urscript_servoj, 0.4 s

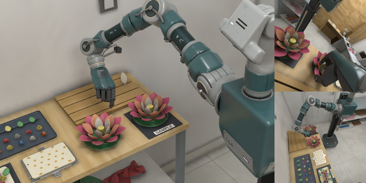R joints -8 113 -41 72 -14 84 33, 289 -562 101, 9 5 -99, -8 100 5, 22, tips 14 21 124, 15 73 126, 6 43 74, -10 40 66, -21 39 59. Torso joints 664. Base. Camera 659 681 1035, -30 -76 -57, -91 40 -5
servoj([-0.1445, 1.9691, -0.7233, 1.2526, -0.2494, 1.4658, 0.5770])
rq_move(198)
set_thumb([0.014, 0.021, 0.124])
set_index([0.015, 0.073, 0.126])
set_middle([0.006, 0.043, 0.074])
set_ring([-0.010, 0.040, 0.066])
set_little([-0.021, 0.039, 0.059])
set_torso([0.664])
set_base([0.000, 0.000, 0.0000])

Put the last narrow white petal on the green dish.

servoj([0.1181, 2.0139, -1.2785, 1.1785, 0.1717, 1.3059, 0.6403])
set_thumb([0.015, 0.022, 0.124])
set_index([0.014, 0.073, 0.126])
set_base([0.000, 0.000, -0.0002])
